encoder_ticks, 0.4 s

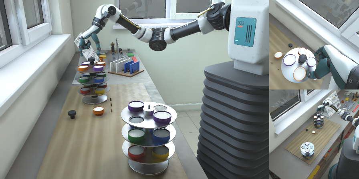R joints 42 55 82 59 -87 7, 534 -536 251, 3 21 -98, 99 -15 0, 47, tips 15 4 124, 15 90 125, 6 43 74, -10 40 66, -21 39 59. Torso joints 316. Base. Camera 939 583 504, -47 -80 -36, -86 51 -1
2529,2672,2983,2724,1063,2133,47,15,4,124,15,90,125,6,43,74,-10,40,66,-21,39,59,316,0,0,2048

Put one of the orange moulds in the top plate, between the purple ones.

2499,2679,2789,2729,1200,1990,47,15,4,124,15,90,125,6,43,73,-10,40,66,-21,39,59,316,0,0,2048
